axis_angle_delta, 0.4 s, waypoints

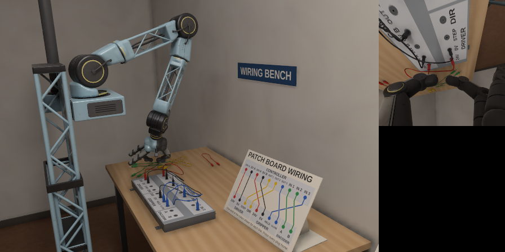R 360 140 164, 4 47 -88, -94 32 12, 15, tips 0 -20 158, 30 123 159, 0 18 160, -30 125 157. Base. Camera -148 -1488 765, 39 89 -24, 91 -41 -5

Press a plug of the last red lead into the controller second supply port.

position: 6.4 2.1 5.0; rotation: -0.70 0.64 0.31 7.0; gripper: 1.5; thumb: 0.0 0.0 0.0; index: 0.0 0.2 -0.2; middle: 0.0 0.0 0.0; ring: 0.0 0.0 0.0
base: 0.0 0.0 0.0
